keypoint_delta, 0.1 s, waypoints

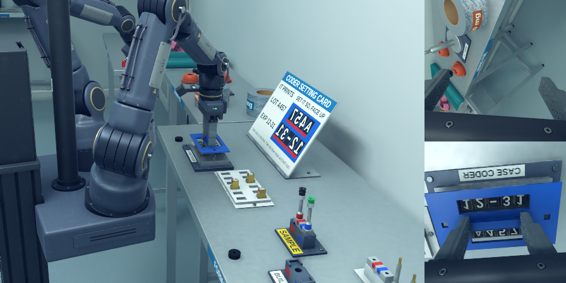R 13 537 1439, 0 100 0, -25 0 97, 59. L -198 394 1793, 34 71 62, -62 66 -42, 110. Base. Camera 602, 1 36 93, 100 -4 0

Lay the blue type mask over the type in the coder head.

R501507499497499509503499492 L499500501503500497501500499 B500500500
